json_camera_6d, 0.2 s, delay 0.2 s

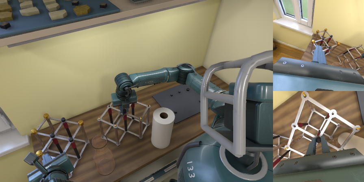R -60 92 948, -3 62 79, 97 -18 18, 17. L -294 221 628, -54 -11 84, 78 -44 44, 0. Base. Camera 906, -1 -73 -69
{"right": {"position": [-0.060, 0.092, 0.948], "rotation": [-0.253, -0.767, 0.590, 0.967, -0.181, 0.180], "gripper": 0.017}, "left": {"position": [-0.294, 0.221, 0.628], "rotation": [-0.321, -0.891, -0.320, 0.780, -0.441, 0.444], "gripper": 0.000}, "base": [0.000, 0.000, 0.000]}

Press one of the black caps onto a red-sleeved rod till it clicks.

{"right": {"position": [-0.060, 0.095, 0.951], "rotation": [-0.253, -0.772, 0.584, 0.967, -0.183, 0.178], "gripper": 0.000}, "left": {"position": [-0.294, 0.221, 0.628], "rotation": [-0.321, -0.891, -0.320, 0.780, -0.441, 0.444], "gripper": 0.000}, "base": [0.000, 0.000, 0.000]}
